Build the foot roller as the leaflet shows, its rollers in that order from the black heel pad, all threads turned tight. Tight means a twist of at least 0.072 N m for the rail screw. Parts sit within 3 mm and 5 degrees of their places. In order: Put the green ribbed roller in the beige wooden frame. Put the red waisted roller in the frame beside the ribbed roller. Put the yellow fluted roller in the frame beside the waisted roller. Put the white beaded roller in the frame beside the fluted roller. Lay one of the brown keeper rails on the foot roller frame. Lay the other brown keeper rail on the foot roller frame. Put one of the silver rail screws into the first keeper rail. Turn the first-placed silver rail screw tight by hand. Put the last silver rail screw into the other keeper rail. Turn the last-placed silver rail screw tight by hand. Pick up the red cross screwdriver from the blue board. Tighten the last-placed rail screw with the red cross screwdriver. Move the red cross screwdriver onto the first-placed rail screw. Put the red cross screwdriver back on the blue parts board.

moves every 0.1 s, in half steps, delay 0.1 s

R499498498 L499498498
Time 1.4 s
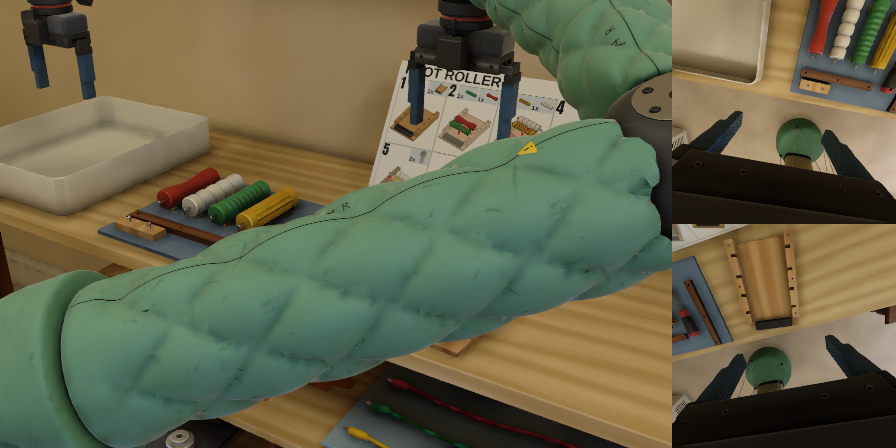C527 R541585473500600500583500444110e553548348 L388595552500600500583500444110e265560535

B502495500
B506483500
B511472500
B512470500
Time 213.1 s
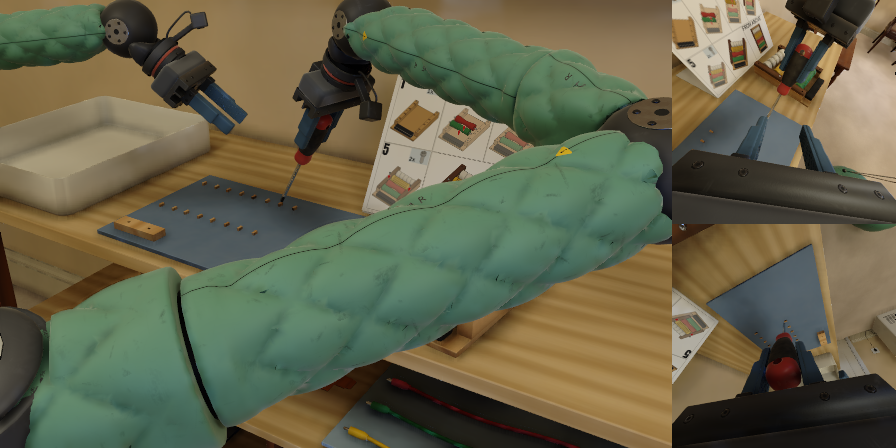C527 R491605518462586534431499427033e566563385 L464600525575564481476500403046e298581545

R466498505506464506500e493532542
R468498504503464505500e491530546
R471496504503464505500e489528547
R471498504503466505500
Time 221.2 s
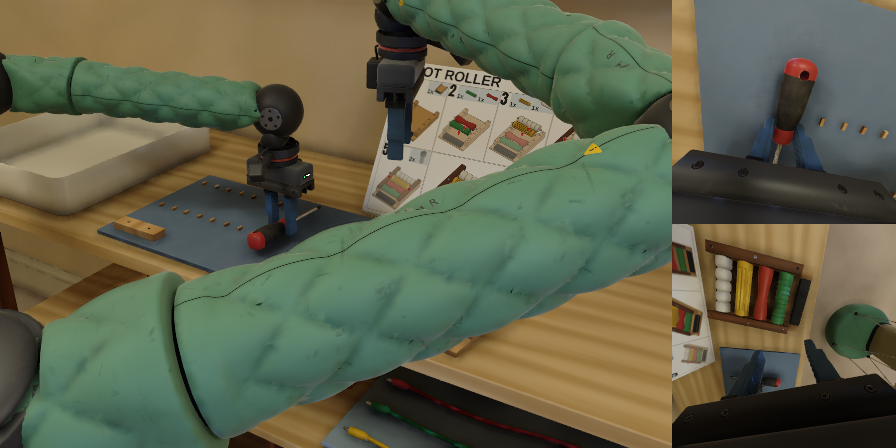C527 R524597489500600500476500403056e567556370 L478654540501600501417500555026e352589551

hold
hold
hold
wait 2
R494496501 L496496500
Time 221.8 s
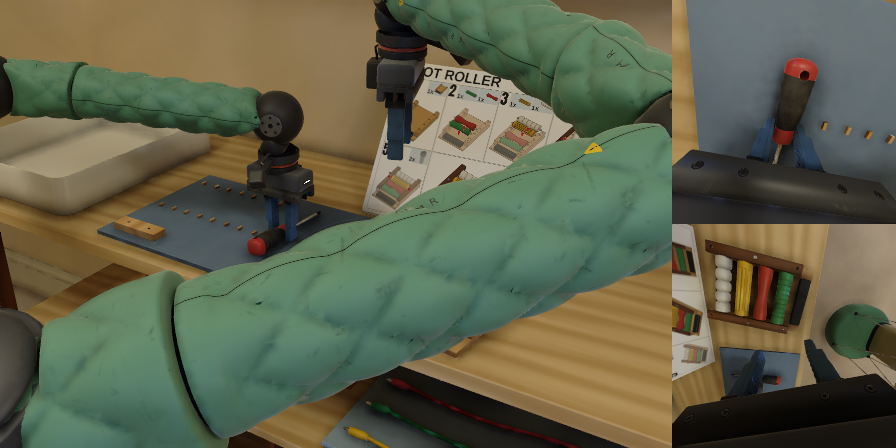C527 R524597488500600500476500403056e567556370 L478657540501600501417500555026e352590551

hold
hold
hold
L499496498502500499517
hold
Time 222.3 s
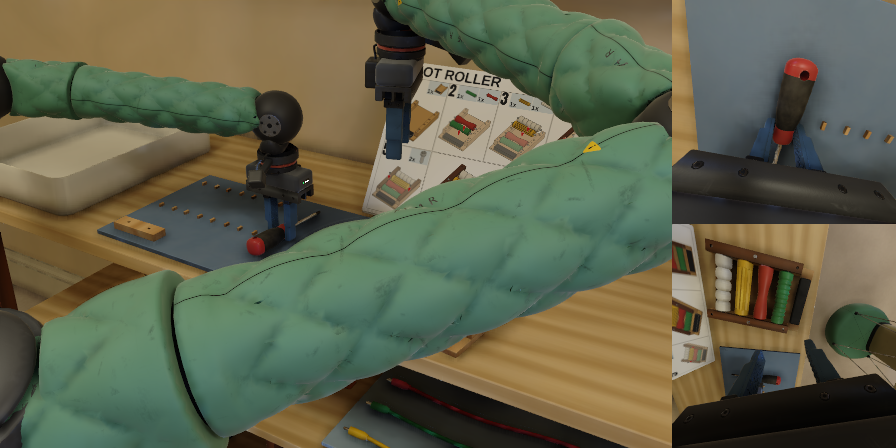C527 R523597489500600500476500403056e567555370 L478656540501600501417500555026e352590551

L497496499500500500500
hold
hold
hold
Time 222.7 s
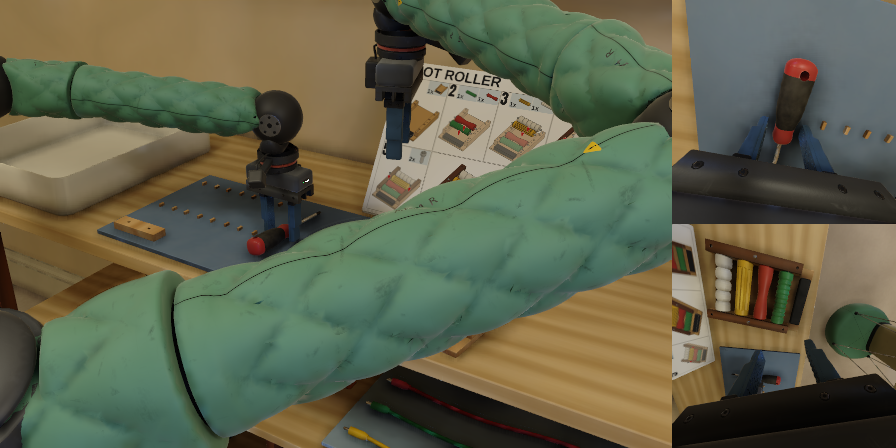C527 R523597489500600500476500403056e567555370 L478656540501600502417500555043e352590551

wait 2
L497470499
L497440499
L497418499
L497410499e507464496
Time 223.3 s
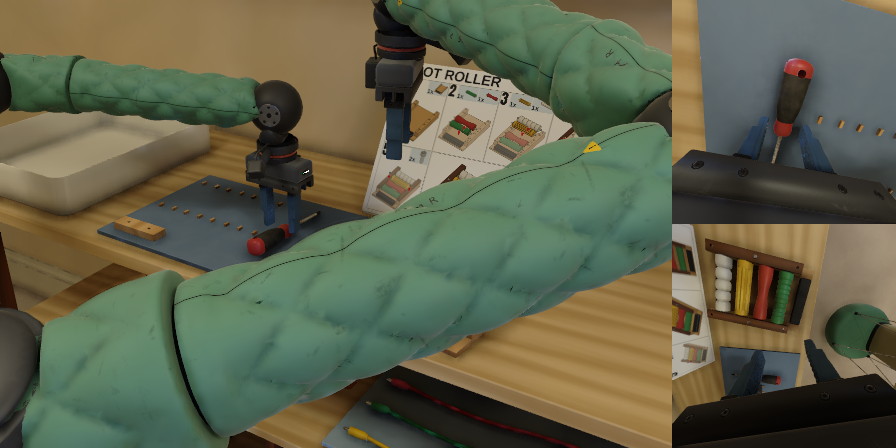C527 R523597489500600500476500403056e567555370 L478652540501600502417500555043e351587551

L497404499e509460495
L499410498e509466495
L497426499e513472495
L497448499
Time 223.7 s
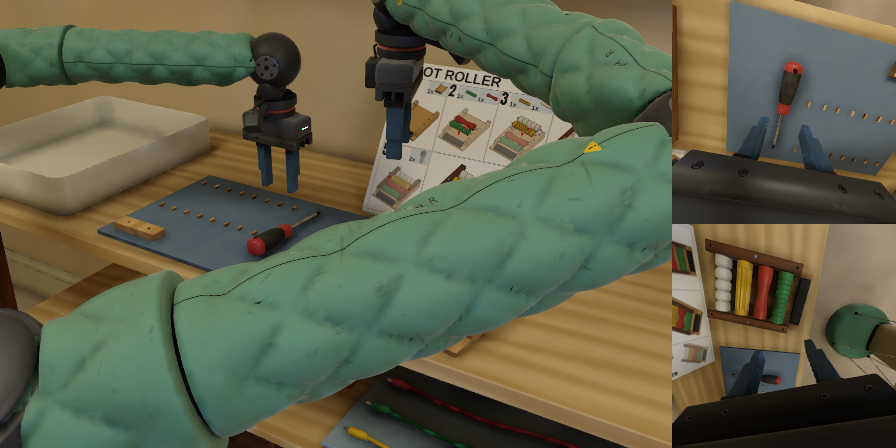C527 R523597489500600500476500403056e567555370 L478631540501600502417500555043e351578550

L498472501
hold
L497496499
hold
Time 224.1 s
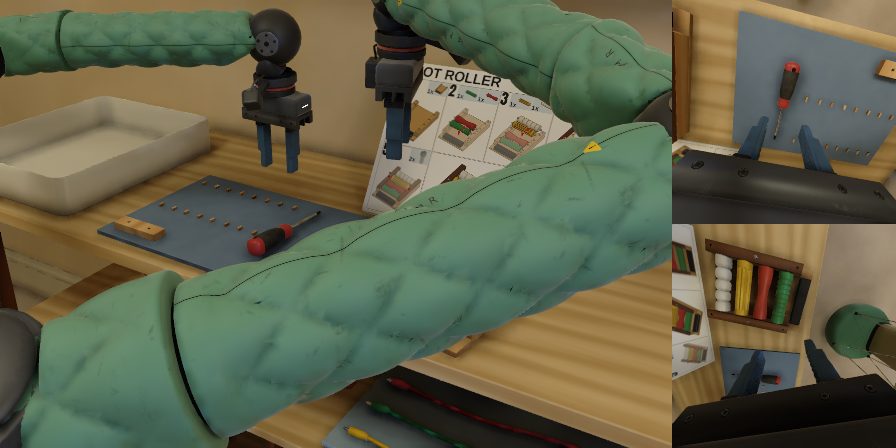C527 R523597489500600500476500403056e567555371 L478624540501600502417500555043e351575549

hold
hold
hold
hold
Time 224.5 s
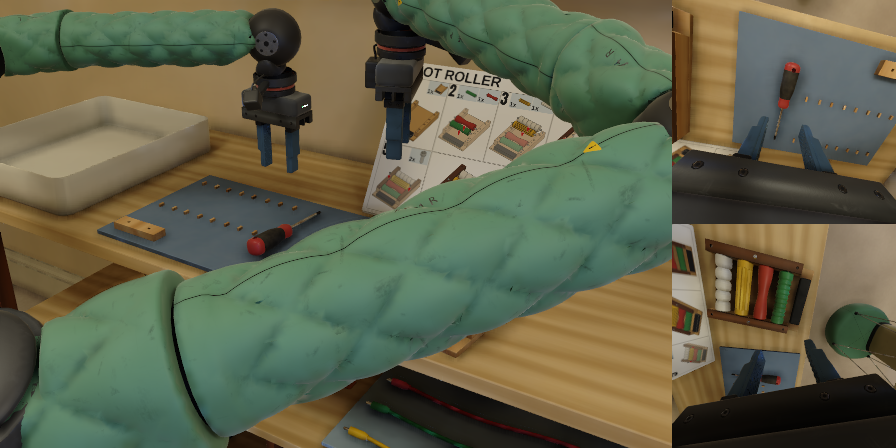C527 R523597489500600500476500403056e567555370 L478624540501600502417500555043e351575549

hold
hold
hold
hold
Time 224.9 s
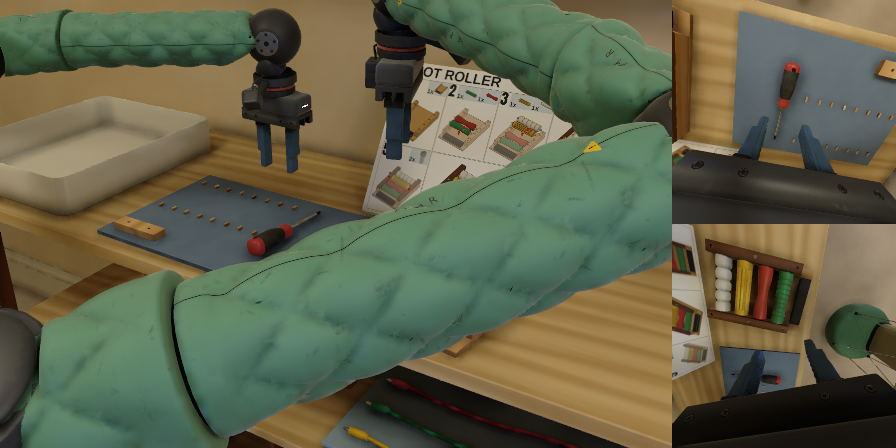C527 R523597489500600500476500403056e567555370 L478624540501600502417500555043e351575549

done
